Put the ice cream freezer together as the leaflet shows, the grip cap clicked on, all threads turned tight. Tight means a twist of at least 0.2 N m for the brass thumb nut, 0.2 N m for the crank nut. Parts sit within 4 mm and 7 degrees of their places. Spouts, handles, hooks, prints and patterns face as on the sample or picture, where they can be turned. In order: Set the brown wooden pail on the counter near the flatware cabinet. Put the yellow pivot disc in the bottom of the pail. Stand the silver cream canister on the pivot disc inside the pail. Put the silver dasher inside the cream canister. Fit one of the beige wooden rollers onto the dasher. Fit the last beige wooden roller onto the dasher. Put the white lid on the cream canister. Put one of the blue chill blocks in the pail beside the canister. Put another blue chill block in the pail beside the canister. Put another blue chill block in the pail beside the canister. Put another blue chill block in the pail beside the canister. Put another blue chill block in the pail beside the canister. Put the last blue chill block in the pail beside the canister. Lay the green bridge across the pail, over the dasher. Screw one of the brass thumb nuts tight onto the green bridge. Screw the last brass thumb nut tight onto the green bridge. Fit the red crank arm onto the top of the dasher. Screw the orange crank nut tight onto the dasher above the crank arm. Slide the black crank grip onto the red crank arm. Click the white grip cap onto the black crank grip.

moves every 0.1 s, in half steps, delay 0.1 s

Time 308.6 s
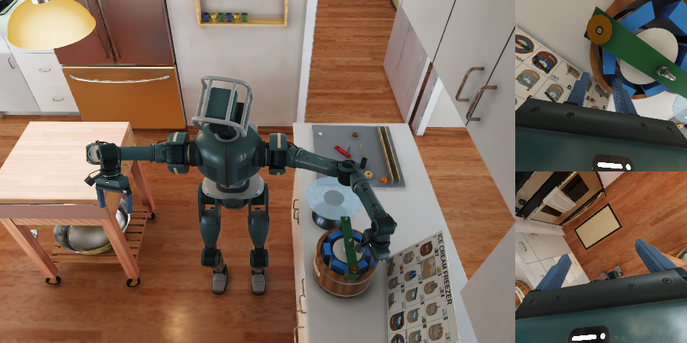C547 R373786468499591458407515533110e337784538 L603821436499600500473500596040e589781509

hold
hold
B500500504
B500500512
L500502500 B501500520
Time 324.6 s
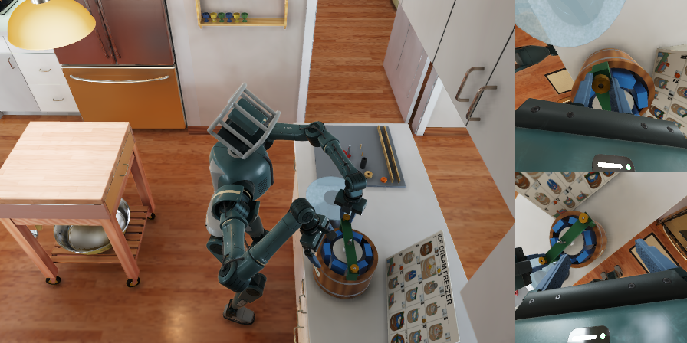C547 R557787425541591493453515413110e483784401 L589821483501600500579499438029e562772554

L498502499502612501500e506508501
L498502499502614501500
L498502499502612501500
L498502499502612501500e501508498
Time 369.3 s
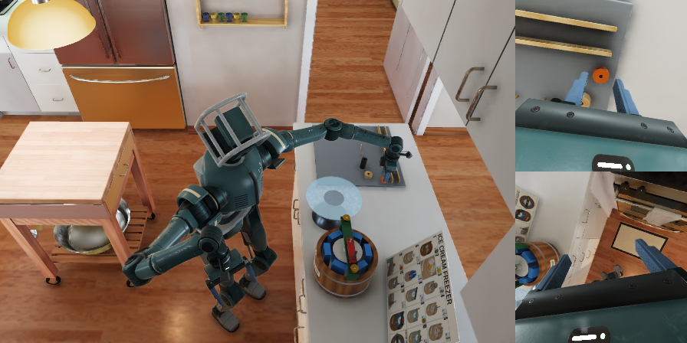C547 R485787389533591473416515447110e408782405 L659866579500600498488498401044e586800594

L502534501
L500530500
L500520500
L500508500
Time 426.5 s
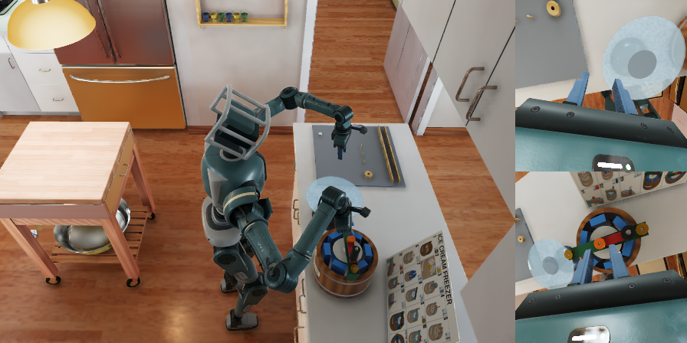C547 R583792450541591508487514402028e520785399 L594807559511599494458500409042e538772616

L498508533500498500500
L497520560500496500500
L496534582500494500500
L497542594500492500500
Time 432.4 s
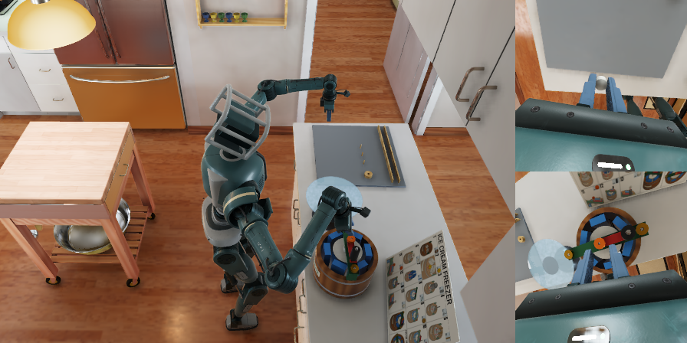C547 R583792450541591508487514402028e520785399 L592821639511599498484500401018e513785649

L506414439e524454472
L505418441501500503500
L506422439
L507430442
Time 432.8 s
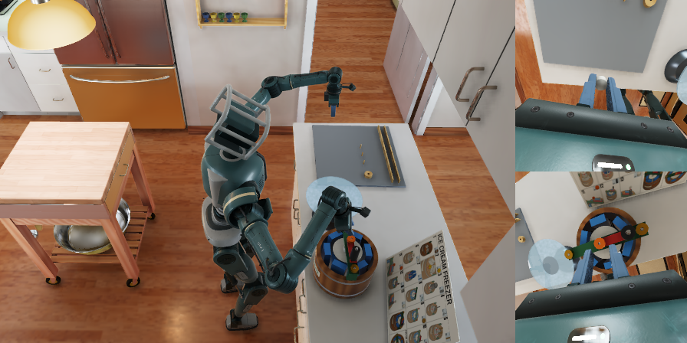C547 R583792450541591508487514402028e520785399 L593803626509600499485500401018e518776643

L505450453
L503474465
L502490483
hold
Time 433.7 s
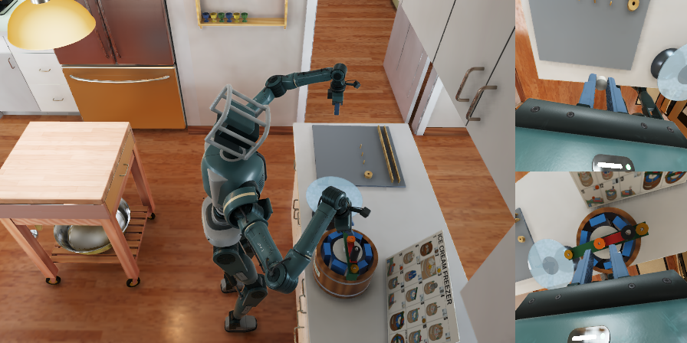C547 R583792450541591508487514402028e520785399 L593793616509600499486500401018e523770636

B498493485
B497488474
B495484463
B493480454
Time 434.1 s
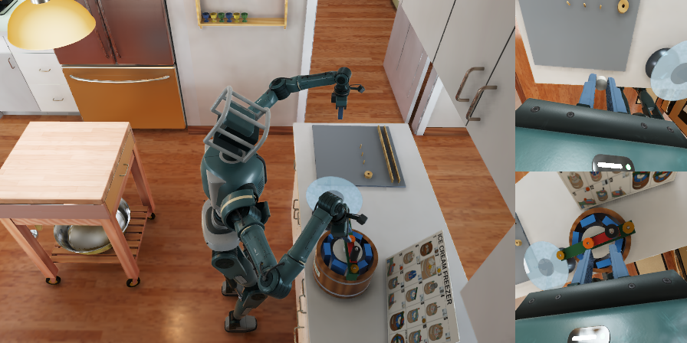C547 R579792440542591505482514403028e514785395 L598794606509600498480500402018e527770631

B492476446
B491473439
B489470432
B488468426
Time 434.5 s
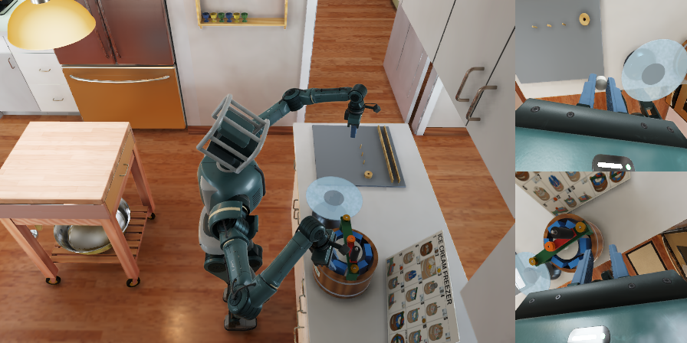C547 R561792412542591498466514407028e491785379 L608794572509600497464500407018e541770610

B487466422
B487465421
B487465420
B488465419
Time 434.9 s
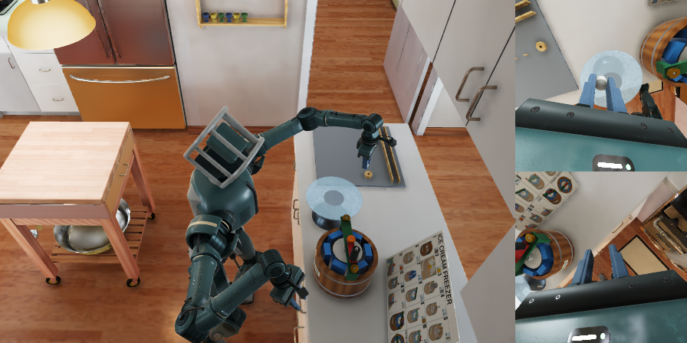C547 R529792378541591489445514418028e454785363 L612794523508600495443500418018e555770577

B488467423
B488468426
B489470431
B491473439
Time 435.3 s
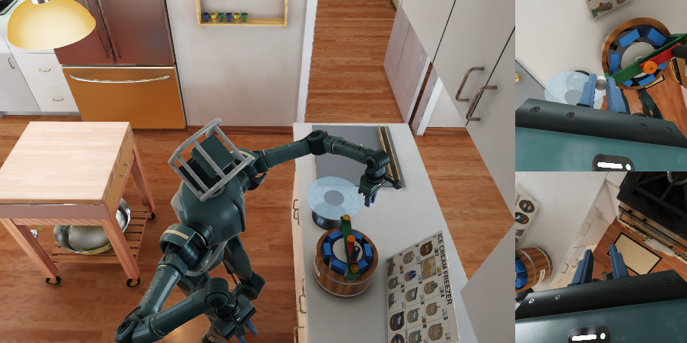C547 R490792354537591480428515433028e413785355 L604794475506600493426500433018e562770540

B492476447
B493480454
B495484463
B497488473
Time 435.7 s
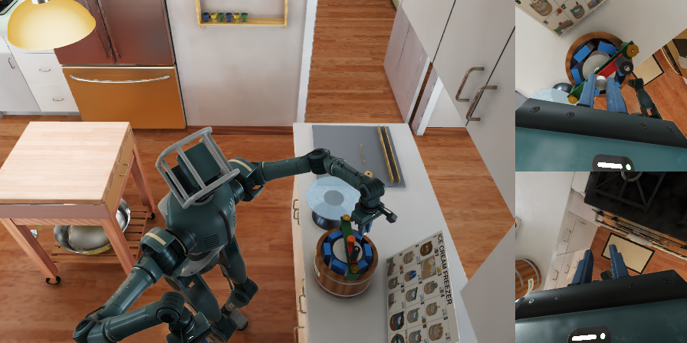C547 R462792342534591474418515445028e384785356 L593793445505600492416500445018e561770513

B498493485
hold
hold
hold
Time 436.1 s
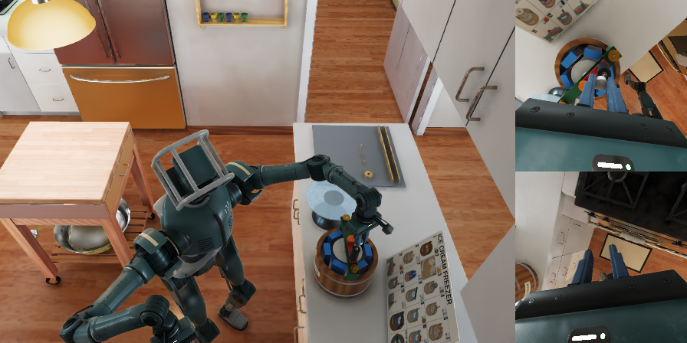C547 R454792340532591473416515448028e375785357 L589793438505600492414500448018e560770505

hold
hold
hold
hold
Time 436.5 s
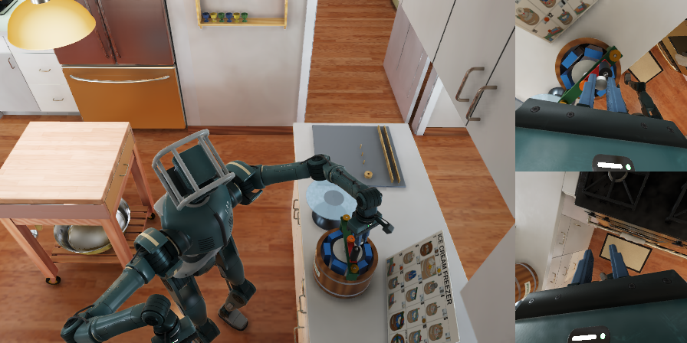C547 R454792340532591473416514448028e375785357 L590793438505600492414500448018e560770505

hold
L496498495
L490498493500502500500
L490510493
L492522493498502499500
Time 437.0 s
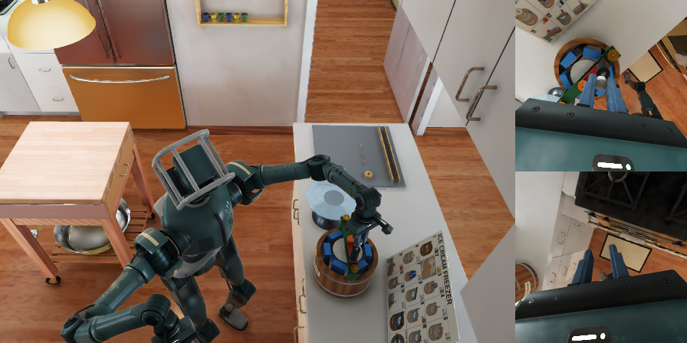C547 R454792340532591473416514448028e375785357 L588793437505600492414500449018e560770505

L496518495
L499504497499500502500
L500500500
hold
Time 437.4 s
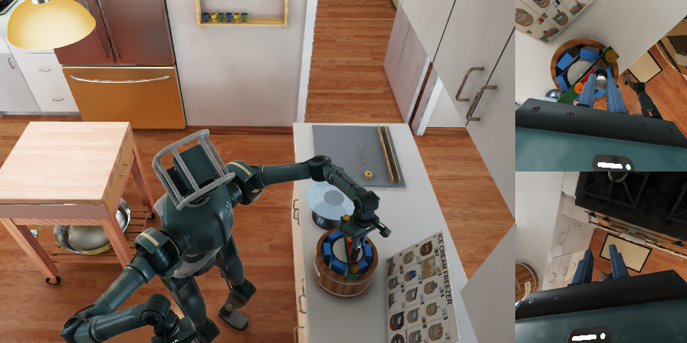C547 R454792340532591473416514448028e375785357 L588796436504599491414499449018e560772505

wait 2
L500506500
L502514501501502498500
L502518501
L500518500
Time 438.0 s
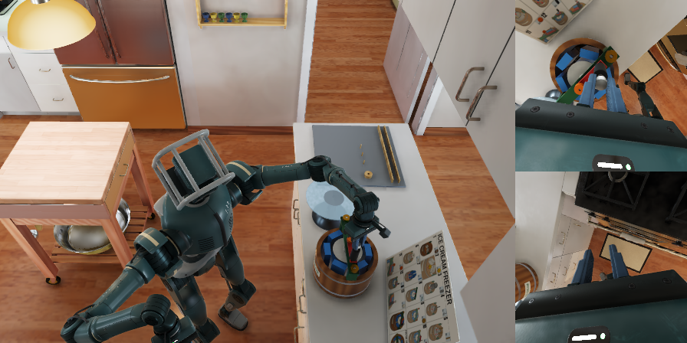C547 R454792340532591473416514448028e375785357 L588798436505600491413500450018e561773506

L500516500
L500514500498500499500
hold
hold
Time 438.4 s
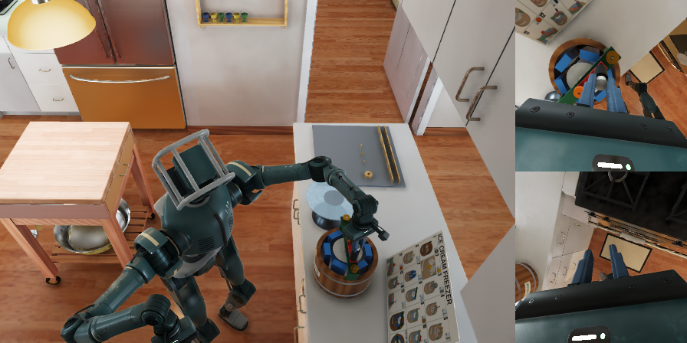C547 R454792340532591473416514448028e375785357 L588801436505599491413500450018e561774507

hold
L501506498
L501512498
L502518501
L504524502
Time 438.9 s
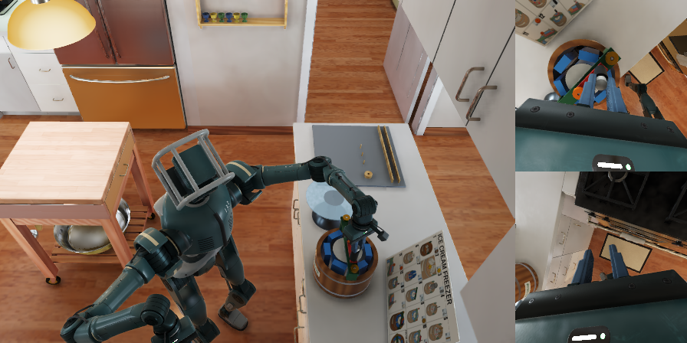C547 R454792340532591473416514448028e375785357 L588802436506599490413500450018e562775507

L504530500
L506536501
L507540504
L507544504
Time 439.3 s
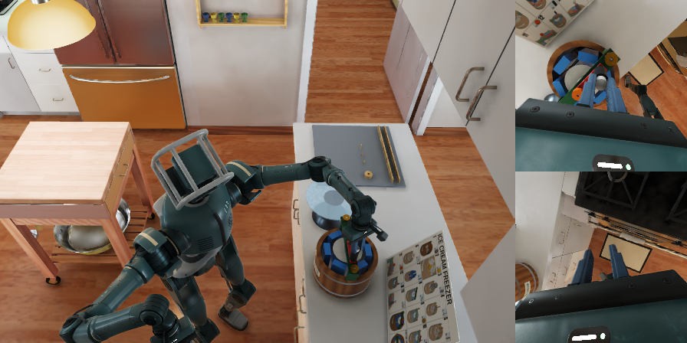C547 R454792340533591473416515448028e375785357 L587802435507599489413500450018e562775508

L507546504
hold
hold
L509538505
L508532507
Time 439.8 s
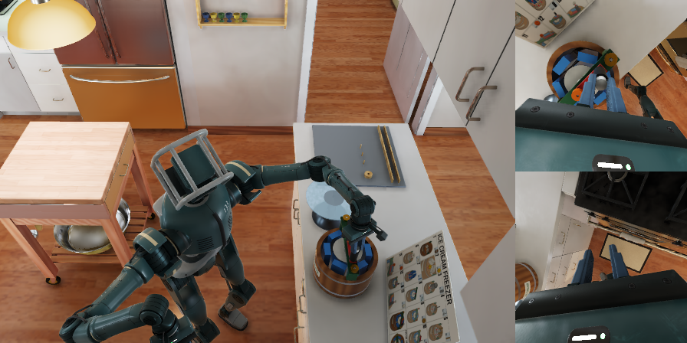C547 R454792340533591473416515448028e375785357 L587802435507599488413500450018e562776508

L508522507
L505514507505502503500
L505504507
L503496506
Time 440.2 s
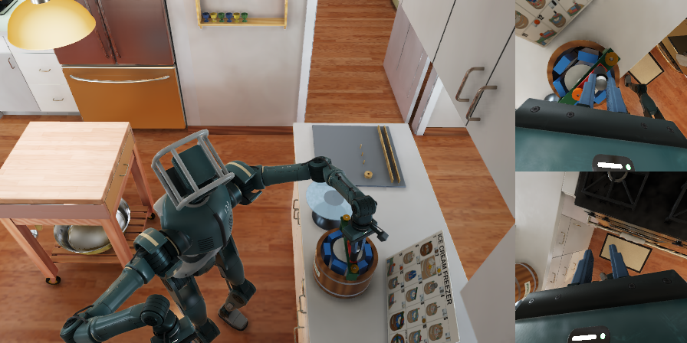C547 R454792340532591473416514448028e375785357 L588802436506599490413500451018e562776508

L502490505
L500484504
Le497486501
hold
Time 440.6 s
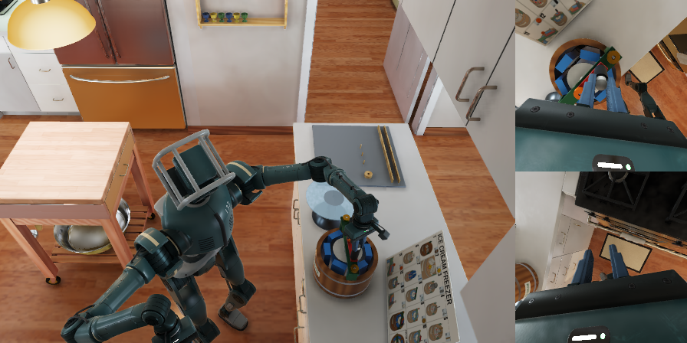C547 R455792340532591473416514448028e375785357 L588800437505599490413500451018e562775507

L499496502500500500500
hold
L498498499
L497498496
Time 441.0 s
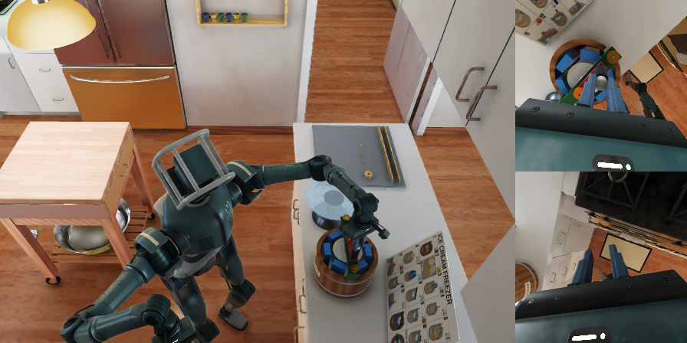C547 R455792340532591473416514448028e375785357 L588800437505599490413499451018e561774508

L498498495
L497502496
L498504499
L500504500
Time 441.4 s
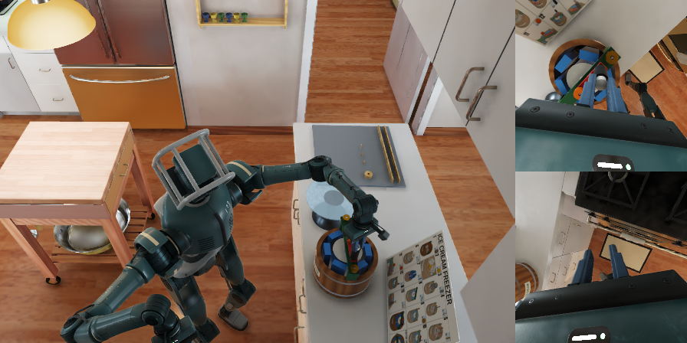C547 R455792340532591473416514448028e375785357 L588801436505599491413500451018e561774507

L500504500
L498502499
L498498499
hold
hold
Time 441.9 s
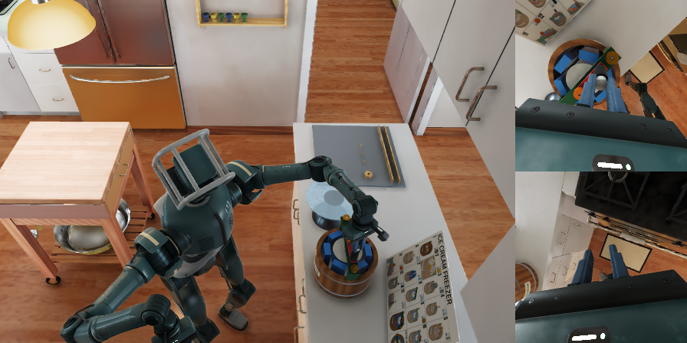C547 R455792340532591473416514448028e375785357 L588802436505599491413500451018e562774507

L498498499500500500516
hold
hold
L502502501
hold
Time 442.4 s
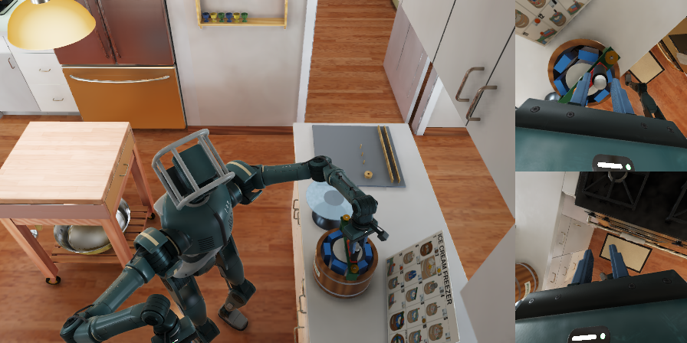C547 R454792340532591473416514448028e375785357 L587801436505599491413500451034e561774507

hold
hold
L499488502
L496476507
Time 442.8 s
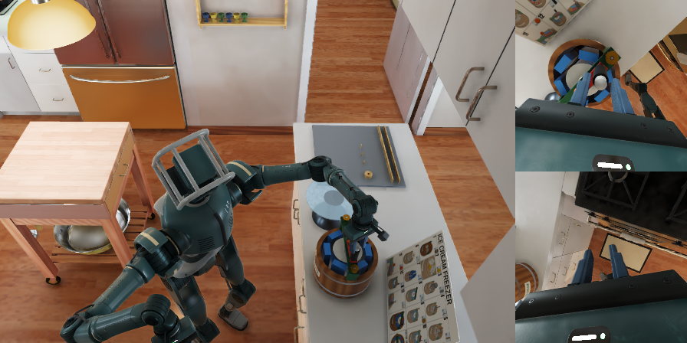C547 R454792340532591473416514448028e375785357 L588801436505599491413500451034e562774507

L483464527
L468460551e493478551
L458458568e485466574
L454464575500500500540e482470579
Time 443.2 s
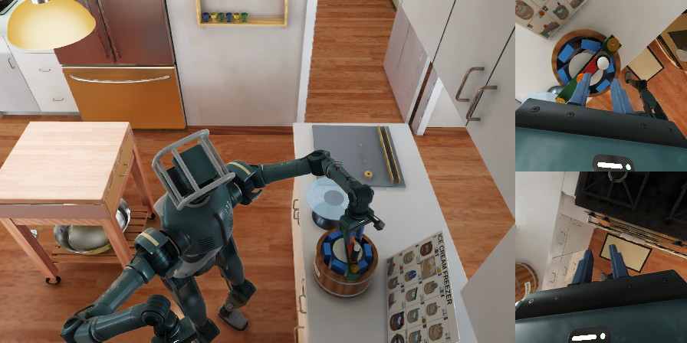C547 R454792340532591473416514448028e375785357 L583794444505599491413500451034e561771512

L453466577499500502540e482478579
L453470577501500503540e479486575
L454474575502500501540e478492570
L458478568500500500540e477494563
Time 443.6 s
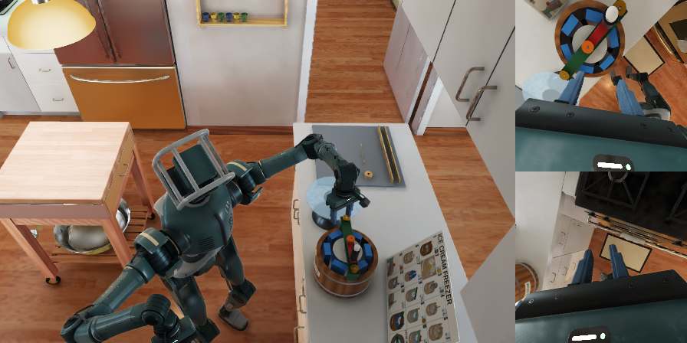C547 R454792340532591473416514448028e375785357 L573787460505599490413500451060e557766530

L470484552500500500540e481496547
L480492532502500501536
L491498513
L498500504
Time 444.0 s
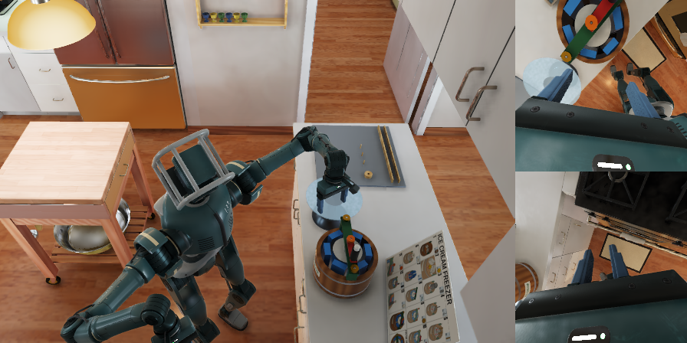C547 R454792340532591473416514448028e375785357 L567784470505599491413500451096e553766540

hold
hold
hold
hold
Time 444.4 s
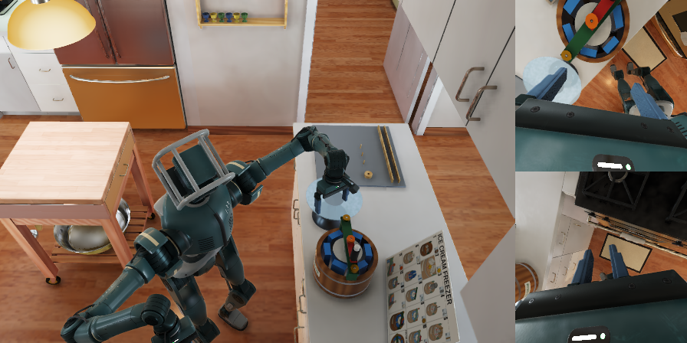C547 R454792340532591473416514448028e375785357 L567784470505599491413500451110e553766540

hold
hold
hold
hold
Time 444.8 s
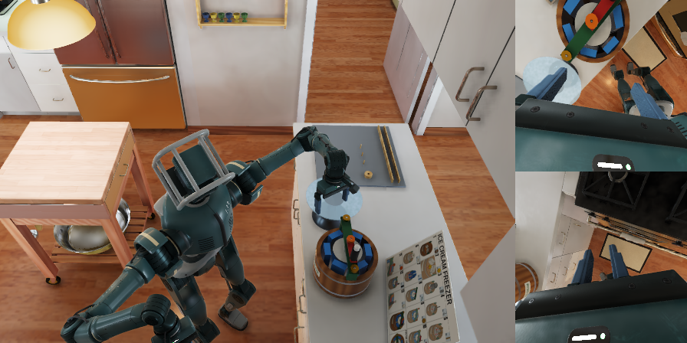C547 R454792340532591473416514448028e375785357 L567784470505599491413500451110e553766540

hold
hold
hold
hold
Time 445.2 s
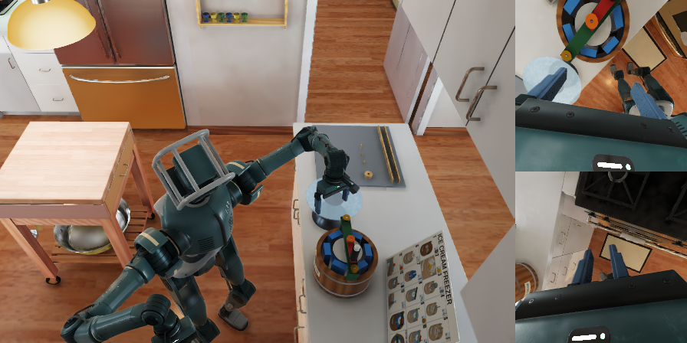C547 R454792340532591473416514448028e375785357 L567784470505599491413500451110e553766540

done
